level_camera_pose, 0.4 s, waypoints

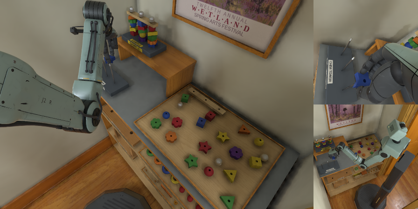R -228 477 698, 1 100 -8, -10 8 99, 27, tips 20 33 149, 31 80 150, 7 78 150, -14 52 67. Base. Camera 678, 0 76 64, 100 0 0
R443619425501600492490508599027t500500500i500500500m500500500r500500500 B500500500

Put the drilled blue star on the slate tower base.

R442623424501600492491508599012t501515497i498491498m501491497
